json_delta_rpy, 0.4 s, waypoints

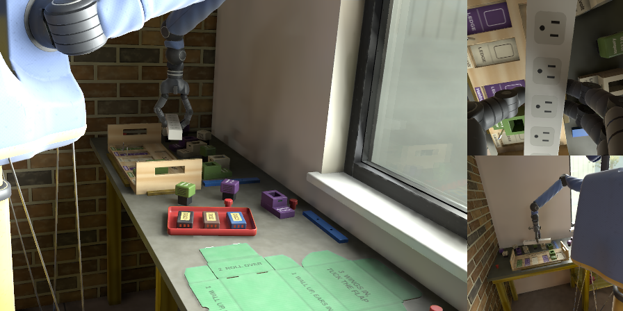R 719 -52 1045, 0 0 -100, 66 -75 0, 44, tips 0 -34 176, 15 32 178, -15 32 178. Base. Camera -875 -1302 1518, 82 50 -28, 53 -84 6

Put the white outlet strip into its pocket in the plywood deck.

{"arm": {"position": {"x": -4.8, "y": 3.6, "z": -81.4}, "rotation": {"roll": 0.1, "pitch": -0.3, "yaw": 12.9}, "grip": 0.19, "thumb": {"thumb_x": 0.0, "thumb_y": 28.9, "thumb_z": -10.6}, "index": {"index_x": 0.0, "index_y": -23.4, "index_z": -7.4}, "middle": {"middle_x": 0.0, "middle_y": -22.9, "middle_z": -6.9}}, "base": {"forward": 0.0, "left": 0.1, "turn_left": 0.0}}
